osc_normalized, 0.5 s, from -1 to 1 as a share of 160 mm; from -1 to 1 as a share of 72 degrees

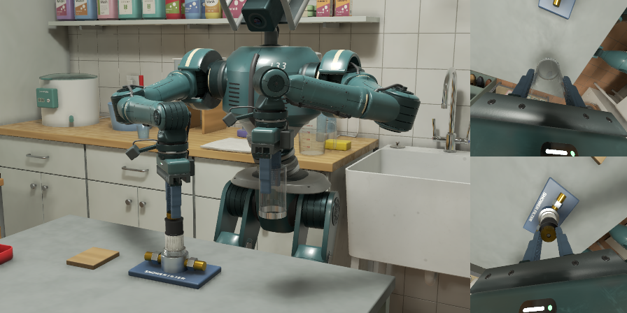R 537 -8 149, 0 0 -100, -68 -74 0, 28. L 507 210 227, -1 1 -100, -99 -12 0, 56. Base. Camera 1613 687 528, -87 -44 -20, -45 89 0

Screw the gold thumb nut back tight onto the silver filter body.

[-0.001, -0.001, -0.002, -0.001, -0.001, -0.657, 1.00, 0.000, 0.000, 0.000, 0.000, 0.000, 0.000, 0.17, 0.000, 0.000, 0.000]
